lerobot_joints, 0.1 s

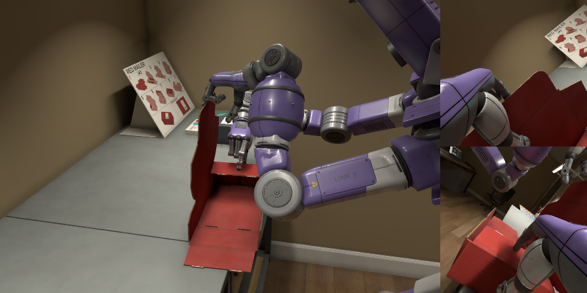R joints 92 17 -36 58 102 -92 -75, 574 -25 872, -9 42 -90, -21 88 43, 41, tips 15 8 126, 15 83 126, 6 45 64, -10 43 57. L joints 96 21 -30 117 25 -104 36, 593 94 1073, 40 -4 -92, -91 10 -40, 39, tips 15 -10 124, 15 -84 126, 6 -44 75, -10 -40 66. Torso joints 328. Base. Camera 152 1011 1385, 40 -84 -37, -90 -43 0
{"right_j1.pos": 91.5, "right_j2.pos": 17.3, "right_j3.pos": -35.6, "right_j4.pos": 58.1, "right_j5.pos": 101.8, "right_j6.pos": -91.6, "right_j7.pos": -75.2, "right_grip.pos": 42, "right_thumb_x.pos": 15.0, "right_thumb_y.pos": 8.5, "right_thumb_z.pos": 125.9, "right_index_x.pos": 14.9, "right_index_y.pos": 83.3, "right_index_z.pos": 126.2, "right_middle_x.pos": 6.2, "right_middle_y.pos": 44.7, "right_middle_z.pos": 63.7, "right_ring_x.pos": -9.9, "right_ring_y.pos": 43.0, "right_ring_z.pos": 56.6, "left_j1.pos": 96.0, "left_j2.pos": 21.2, "left_j3.pos": -30.2, "left_j4.pos": 116.8, "left_j5.pos": 24.7, "left_j6.pos": -103.5, "left_j7.pos": 35.5, "left_grip.pos": 41, "left_thumb_x.pos": 15.1, "left_thumb_y.pos": -9.6, "left_thumb_z.pos": 124.3, "left_index_x.pos": 14.9, "left_index_y.pos": -84.3, "left_index_z.pos": 125.5, "left_middle_x.pos": 6.1, "left_middle_y.pos": -43.7, "left_middle_z.pos": 74.7, "left_ring_x.pos": -10.1, "left_ring_y.pos": -40.3, "left_ring_z.pos": 66.5, "t1.pos": 328.4, "forward.pos": 0.0, "left.pos": 0.0, "turn_left.pos": 0.0}

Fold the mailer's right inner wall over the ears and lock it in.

{"right_j1.pos": 93.1, "right_j2.pos": 16.0, "right_j3.pos": -36.4, "right_j4.pos": 55.7, "right_j5.pos": 101.6, "right_j6.pos": -93.3, "right_j7.pos": -76.6, "right_grip.pos": 35, "right_thumb_x.pos": 15.5, "right_thumb_y.pos": 13.7, "right_thumb_z.pos": 124.8, "right_index_x.pos": 15.8, "right_index_y.pos": 77.4, "right_index_z.pos": 125.1, "right_middle_x.pos": 6.2, "right_middle_y.pos": 44.7, "right_middle_z.pos": 63.1, "right_ring_x.pos": -9.9, "right_ring_y.pos": 43.0, "right_ring_z.pos": 56.0, "left_j1.pos": 96.0, "left_j2.pos": 21.2, "left_j3.pos": -30.2, "left_j4.pos": 116.8, "left_j5.pos": 24.7, "left_j6.pos": -103.5, "left_j7.pos": 35.5, "left_grip.pos": 41, "left_thumb_x.pos": 15.0, "left_thumb_y.pos": -9.8, "left_thumb_z.pos": 124.3, "left_index_x.pos": 14.8, "left_index_y.pos": -84.5, "left_index_z.pos": 125.6, "left_middle_x.pos": 6.4, "left_middle_y.pos": -43.7, "left_middle_z.pos": 74.3, "left_ring_x.pos": -9.8, "left_ring_y.pos": -40.3, "left_ring_z.pos": 66.1, "t1.pos": 328.4, "forward.pos": 0.1, "left.pos": 0.0, "turn_left.pos": 0.0}
